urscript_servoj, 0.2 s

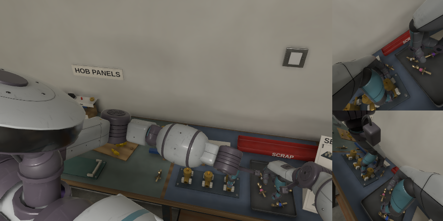R joints 111 66 -118 99 113 -26 -30, 689 -324 97, 3 12 -99, 70 70 11, 28, tips 21 24 153, 22 91 155, 9 54 93. L joints 83 9 -87 93 30 -97 100, 678 -171 61, 1 -1 -100, -95 -33 0, 39, tips 22 -28 153, 34 -87 154, 9 -88 154. Torso joints 525. Base. Camera -62 -386 954, 66 47 -59, 56 -83 -3
servoj([1.9325, 1.1561, -2.0642, 1.7359, 1.9809, -0.4559, -0.5236]) # right
rq_move(195) # right
set_thumb([0.021, 0.024, 0.153]) # right
set_index([0.022, 0.091, 0.155]) # right
set_middle([0.009, 0.054, 0.093]) # right
servoj([1.4465, 0.1536, -1.5265, 1.6204, 0.5292, -1.6935, 1.7530]) # left
rq_move(171) # left
set_thumb([0.022, -0.028, 0.153]) # left
set_index([0.034, -0.087, 0.154]) # left
set_middle([0.009, -0.088, 0.154]) # left
set_torso([0.525])
set_base([0.000, 0.000, 0.0000])

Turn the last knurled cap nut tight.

servoj([1.9323, 1.1569, -2.0636, 1.7361, 1.9816, -0.4558, -0.5248]) # right
rq_move(196) # right
set_thumb([0.021, 0.025, 0.153]) # right
set_middle([0.009, 0.055, 0.093]) # right
servoj([1.4548, 0.1468, -1.5364, 1.6144, 0.5325, -1.7049, 1.7576]) # left
set_base([0.000, 0.000, 0.0002])
